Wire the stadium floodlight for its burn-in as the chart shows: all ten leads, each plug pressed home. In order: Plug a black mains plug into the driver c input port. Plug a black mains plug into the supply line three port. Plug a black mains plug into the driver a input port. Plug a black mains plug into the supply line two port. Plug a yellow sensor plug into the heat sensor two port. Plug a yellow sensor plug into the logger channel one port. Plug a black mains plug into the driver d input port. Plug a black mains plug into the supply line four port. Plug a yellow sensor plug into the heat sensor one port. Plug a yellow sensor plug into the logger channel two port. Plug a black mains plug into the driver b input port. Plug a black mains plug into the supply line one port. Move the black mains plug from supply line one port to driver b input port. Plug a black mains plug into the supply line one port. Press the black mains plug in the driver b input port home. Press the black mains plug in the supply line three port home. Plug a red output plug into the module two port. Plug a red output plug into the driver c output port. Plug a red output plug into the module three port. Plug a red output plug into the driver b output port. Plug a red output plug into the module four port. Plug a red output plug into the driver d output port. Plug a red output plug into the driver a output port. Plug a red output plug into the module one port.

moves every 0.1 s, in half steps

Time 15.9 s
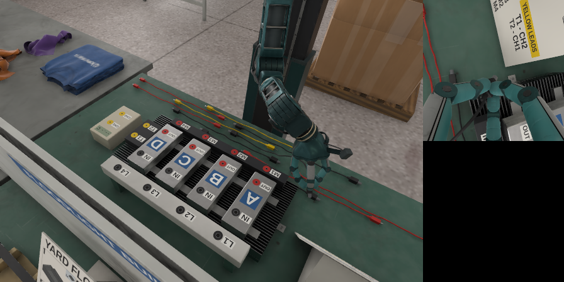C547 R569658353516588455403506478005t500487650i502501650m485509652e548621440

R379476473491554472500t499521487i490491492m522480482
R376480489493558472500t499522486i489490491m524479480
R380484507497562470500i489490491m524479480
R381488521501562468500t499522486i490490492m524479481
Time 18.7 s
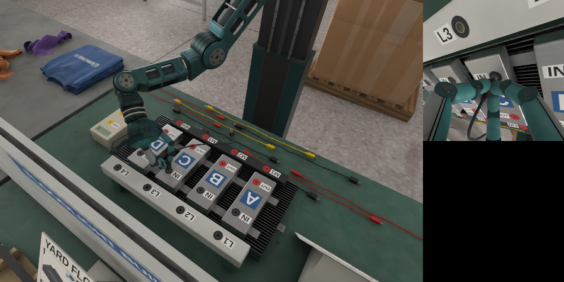C547 R467660374539590482498520598005t500487650i502501650m485509652e500603435

R502512500t499517490i497495497m517481487
R500510500t499519489i496494497m519480485
Rt499521487i494493495m521479482
Rt499523485i491492493m524477479
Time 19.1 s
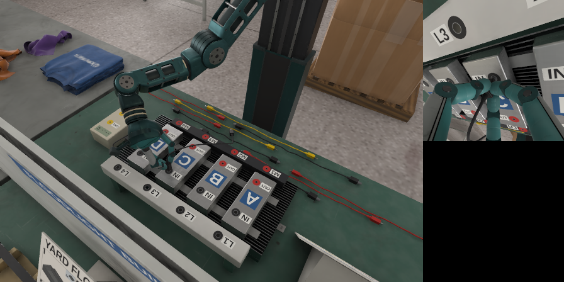C547 R467661375539590482498521598005t500487650i502501650m485509652e500602435

R502506498502500500500t499522485i491492493m524477479
Rt499520487i492492494m523477480
Rt499520487i492492494m523477480
R502508498502500502500t499520487i492492494m523477480
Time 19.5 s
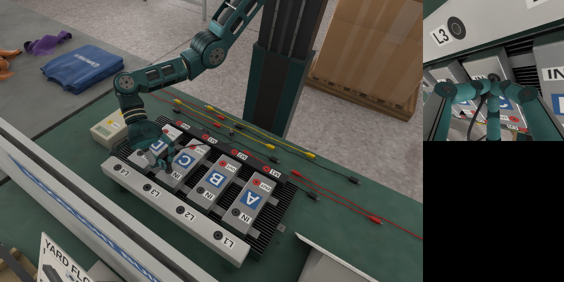C547 R467661375539590482498520598005t500487650i502501650m485509651e500602435

R502508498504500506500t499520487i493492494m523477480
R502510498506500508500t499521487i493492495m523477480
R502512498t499521487i493493495m523477480
Rt499521487i494493495m523477480
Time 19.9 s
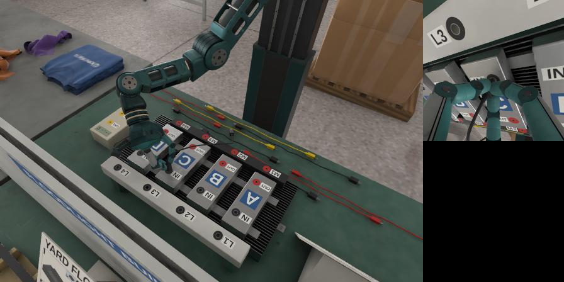C547 R467662374536592485497518598005t500487650i502501650m485509651e501603435

R500510500t499521487i494493495m523477480
Rt499521487i494493496m523477480
Rt499521487i495493496m523476480
Rt499519489i495494497m524481482
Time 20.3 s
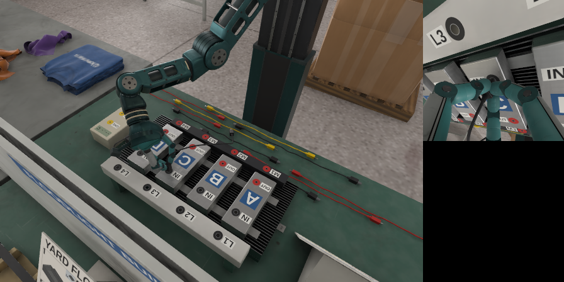C547 R467662374536592484497518598005t500487650i502501650m485509651e501603435

R500506498502500500500t499509496i498497499m511490494
R500504498504500498500t500499500i500500499m500500501
R500502500i501501500m499500500
R500502500t500499499m499501499
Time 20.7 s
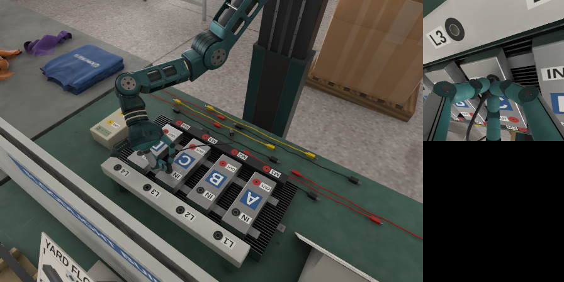C547 R467662374537592486497516599007t500485650i502501650m484509652e501602434

Rt500499499i502501500m499501499
Rt500497499i504502500m498501499
R500498500t500492501i511507501m495503500
Rt500492502i514508502
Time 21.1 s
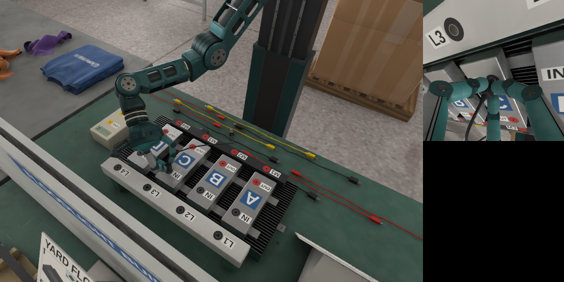C547 R467662374537592486497516599015t500481650i506504650m481511651e501603434

Rt500495502i513507502m498501501
Rt500500502m501499501
Rt500501501i504502501
hold
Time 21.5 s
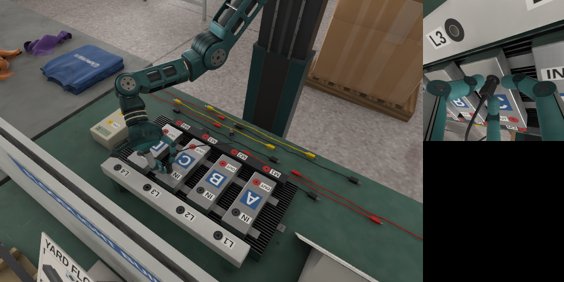C547 R467662374537592486497516599029t500477652i518511652m479512652e501602434

hold
R502492500504500508500
R506484498507500520500
R512480496513502533500
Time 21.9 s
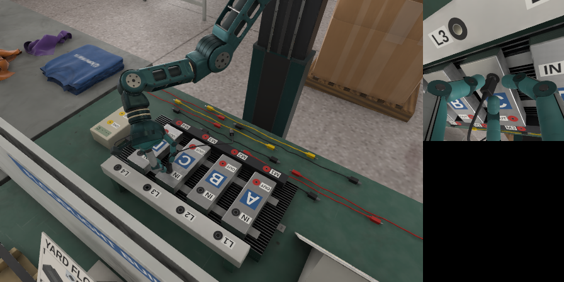C547 R467660374528595489496512599028t500477652i519511652m480511653e504605435

R516478495516502539500
R520482493516502539500
R520490493513502535500t500501500m501499500
R514498495509500522500t500505500i496498500m505497500
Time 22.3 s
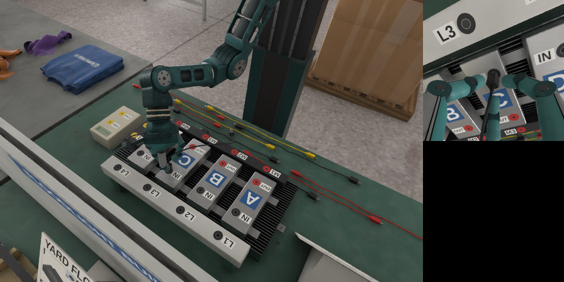C547 R470657373502600499496502600028t500478652i519511652m481511653e516612435

R506500498
Rt500505500m505497500
Rt500505500i496498500m505497500
Rt500505500i496498500m505497500
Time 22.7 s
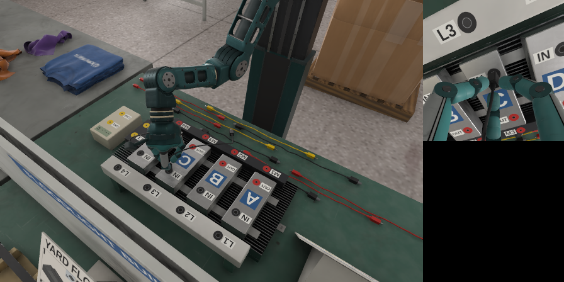C547 R471657373500600500496500600017t500484652i515509652m486508653e517612435

Rt500505500i496498500m505497500
Rt500505500i496498500m505497500
Rt500505500i496498500m505497499
Rt500505500i496498500m501499499
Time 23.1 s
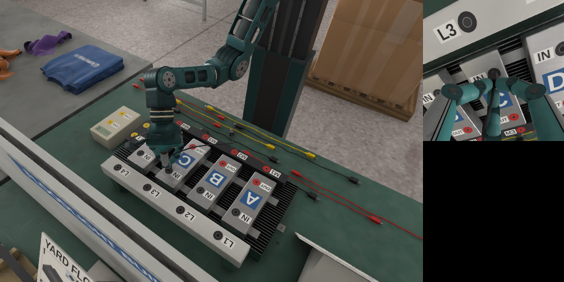C547 R471657373500600500496500600006t500490653i510506652m490506654e517612435

Rt500499500i496498500
Rt500501499i499500499m503498498
Rt500506497i493496496m510494495
Rt500511495i489494493m515491492
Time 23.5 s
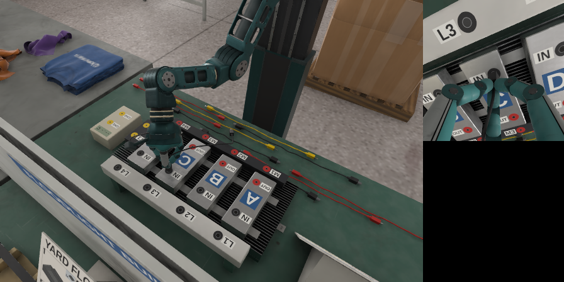C547 R471657373500600500496500600005t500490653i509505652m490506653e517612435

Ri488493493
hold
hold
R498502498t500512494i486492492m517490490
R498504498t500518490i480488486m524486484
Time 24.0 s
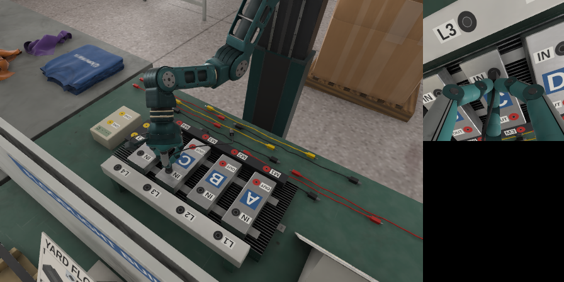C547 R471657373500600500496500600004t500491653i509505652m490506654e517612435

R498510498t500521488i476486482m527484480
R498514500t500523486i473485479m530483476
R498514500t500524484i472484477m531482474
hold
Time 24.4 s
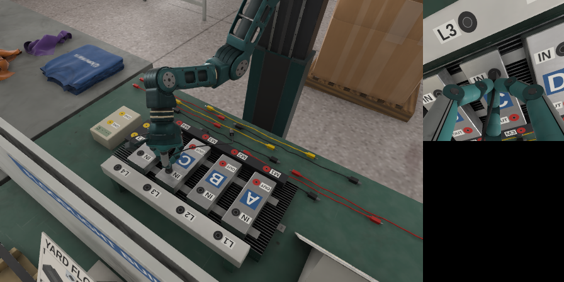C547 R471657373500600500495501600004t500491653i509505652m490506654e517612435

hold
R500518500t500526483i470483475m533481472
R502526500
R502528500i470483474m534480471
R500530500
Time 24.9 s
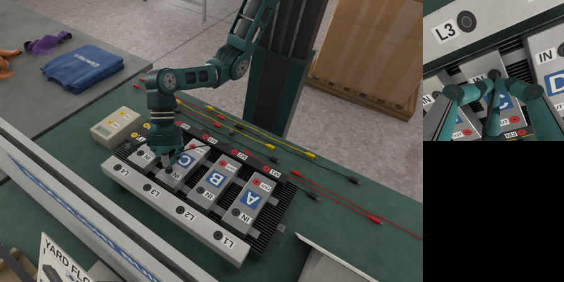C547 R471658373500600499496501600004t500491653i509505652m490506654e518612435

hold
hold
R500512500
R500500500
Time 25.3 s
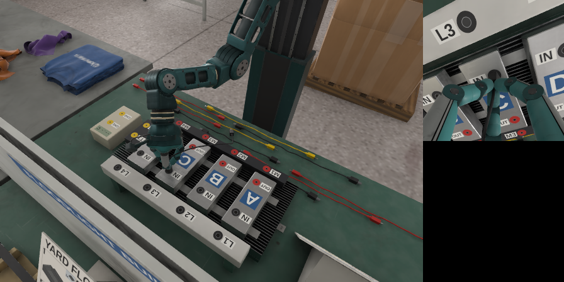C547 R471658373500600499496501600004t500491653i509505652m490506654e517612435

R500496500
R502494500
Rt500524484i472484477m531482474
Rt500519489i478487484m526485481
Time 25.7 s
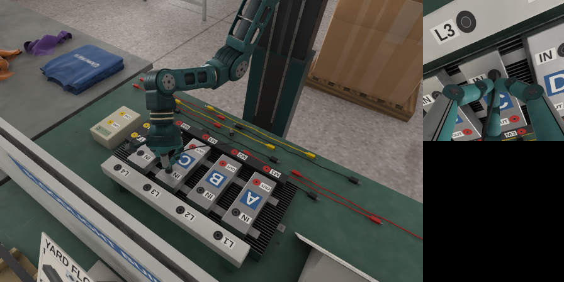C547 R471658373501600500496500600004t500491653i509505652m490506654e518613435

hold
Rt500522487i475486481m529483478
R500496500t500519489i478487484m526485481
R500502500
R502510500
R502508500t500512492i485491489m518490487
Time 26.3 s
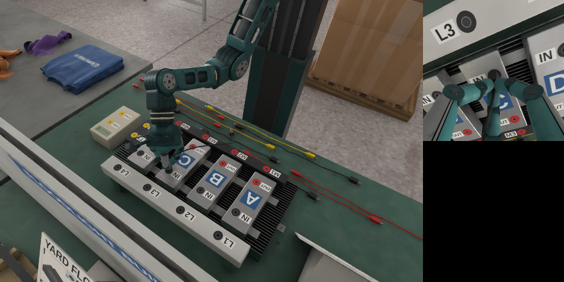C547 R471658373500600500496500600004t500491653i509505652m490506654e518612435

R500504500t500498498i499500497m503498495
R500504500t500488500i510505500m492505498
Rt500486501i511507501m490506499
Rt500487501i512507501m489506500
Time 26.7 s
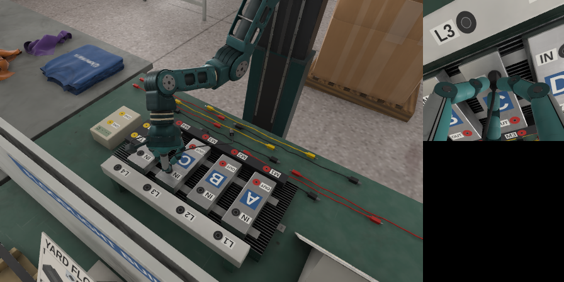C547 R471659373500600500496500600019t500482652i515509652m485509651e518613435

Rt500495500i505503501m494503501
Rm499501501
Rt500501500
R500482500t500502499i498499499m502499499
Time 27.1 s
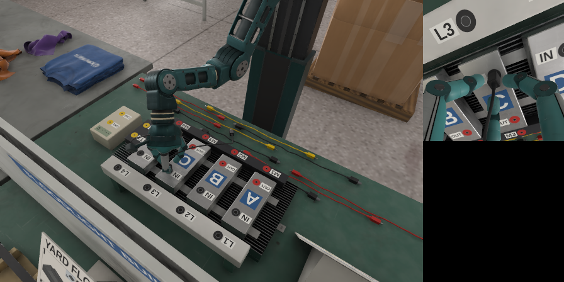C547 R471659373500600500496500600030t500476652i520512653m480512653e518613435

R500450500t500508497i490494495m510494495
R502426498500492508500t500502499i496498498m504498498
R506420496501476520500t500506498i491495496m509495496
R514430495503460532500t500496502i505503503m495503503
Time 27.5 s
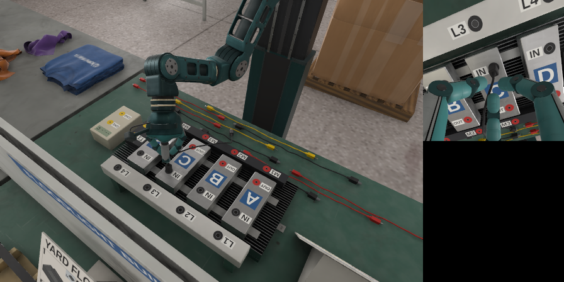C547 R471646373494600499488500599017t500481651i514508650m486508650e517612434

R520446495504448540500t500497502m495503503
R524466501506442542500
R528478503508440542500
R528488505510440540500
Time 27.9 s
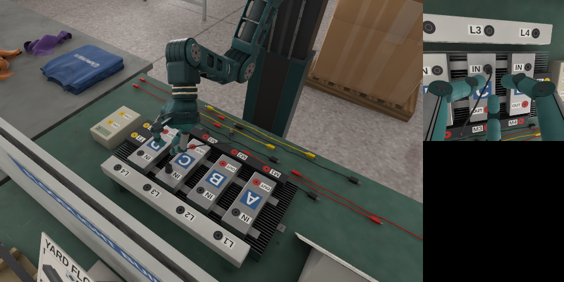C547 R475637373465594494452488587026t500478652i519511652m481511653e524615435

R528494507512440541500
R528500509514440541500
R530506507516438539500
R530508505519438537500
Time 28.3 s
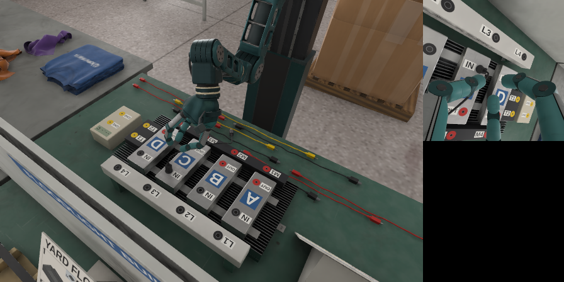C547 R480636374444581482427463557027t500478653i519511653m481511653e532619440

R528510505519438537500
R526512505519436535500
R528512503519436535500
R528512501519436535500
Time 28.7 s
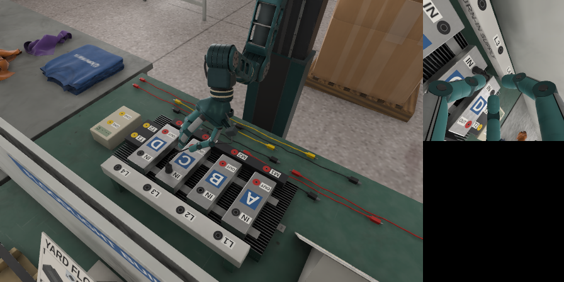C547 R486638375437569464423438516027t500478653i519511653m481511653e538622446

R528512501519436535500
R528510501519436533500
R530508501519436531500
R530508503521436531500
